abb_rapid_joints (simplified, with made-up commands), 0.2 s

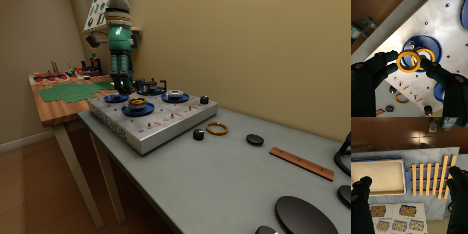R joints -15 89 56 125 -70 115 125, 237 -435 274, 0 0 -100, 0 100 0, 126, tips 0 -75 146, 12 74 147, -12 74 147. L joints 77 105 -76 112 -78 76 72, 359 453 143, -2 0 -100, 67 74 -2, 36, tips 0 26 145, 12 -26 146, -12 -27 146. Torso joints 477. Base. Head 45 26. Camera 173 65 242, 63 64 -44, 71 -71 0
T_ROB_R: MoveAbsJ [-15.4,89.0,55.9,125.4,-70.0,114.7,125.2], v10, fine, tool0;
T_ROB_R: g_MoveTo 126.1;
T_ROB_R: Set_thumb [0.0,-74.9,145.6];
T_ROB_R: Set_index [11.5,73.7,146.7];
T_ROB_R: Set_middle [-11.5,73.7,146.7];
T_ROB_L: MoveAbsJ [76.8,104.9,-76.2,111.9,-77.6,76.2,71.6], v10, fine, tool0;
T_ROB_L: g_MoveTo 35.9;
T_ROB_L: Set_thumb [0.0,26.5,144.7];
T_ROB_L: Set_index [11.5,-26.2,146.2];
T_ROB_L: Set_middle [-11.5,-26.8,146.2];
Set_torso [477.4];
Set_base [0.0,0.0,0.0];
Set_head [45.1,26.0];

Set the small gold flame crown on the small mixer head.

T_ROB_L: MoveAbsJ [74.5,105.2,-76.6,102.4,-75.9,75.9,61.7], v300, fine, tool0;
T_ROB_L: g_MoveTo 21.0;
T_ROB_L: Set_thumb [0.0,19.5,142.7];
T_ROB_L: Set_index [11.5,-20.7,145.1];
T_ROB_L: Set_middle [-11.5,-20.3,144.9];
Set_base [0.1,0.1,0.0];
Set_head [44.9,25.9];
